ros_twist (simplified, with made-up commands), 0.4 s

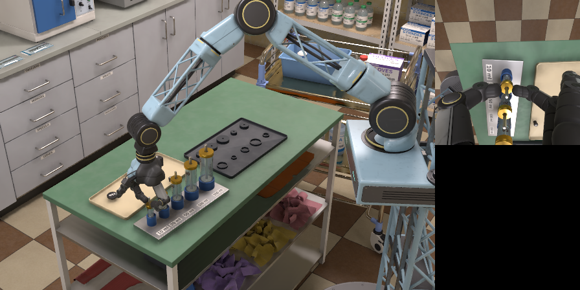R 794 107 94, 0 0 -100, 80 -60 0, 19, tips 0 -23 155, 30 113 166, 0 19 157, -30 108 170. Camera 464 1643 1300, 6 -84 -53, -100 -7 0

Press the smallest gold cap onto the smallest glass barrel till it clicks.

twist: {linear: {x: -0.002, y: 0.000, z: 0.071}, angular: {x: 0.00, y: 0.00, z: 0.00}}
gripper: {position: 0.002}
thumb: {thumb_x: 0.000, thumb_y: 0.000, thumb_z: 0.000}
index: {index_x: 0.000, index_y: -0.005, index_z: 0.000}
middle: {middle_x: 0.000, middle_y: 0.000, middle_z: 0.000}
ring: {ring_x: 0.000, ring_y: 0.003, ring_z: -0.002}
